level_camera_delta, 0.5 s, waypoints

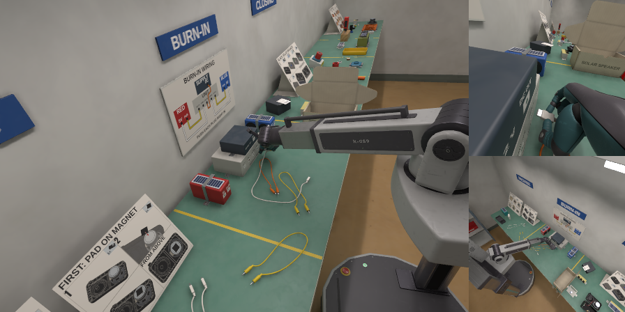R 33 747 1065, -39 88 28, 63 3 77, 0, tips 14 36 104, 19 59 104, 7 32 70, -8 29 64, -17 31 56. Base. Camera 785, -9 58 81, 99 15 0

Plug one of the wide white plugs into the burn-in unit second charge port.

R532500484500500500501t504508495i502490494m500500500r499501499l501500500 B500500500
